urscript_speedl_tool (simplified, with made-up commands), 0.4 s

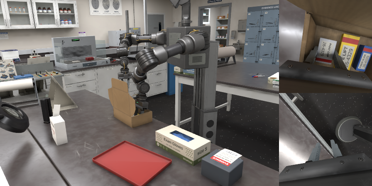R -130 449 1746, 0 100 0, 97 0 26, 34. L -31 554 1324, -20 97 -13, -57 0 82, 49. Base. Camera 582, -1 28 96, 100 4 0

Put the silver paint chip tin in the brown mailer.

right: speedl(in_tool([0.000, 0.000, 0.000, 0.00, 0.00, 0.00]), a=5)
right: rq_move(176)
left: speedl(in_tool([-0.002, 0.001, 0.010, 0.00, 0.00, 0.00]), a=5)
left: rq_move(107)
set_base([0.000, 0.000, 0.000])
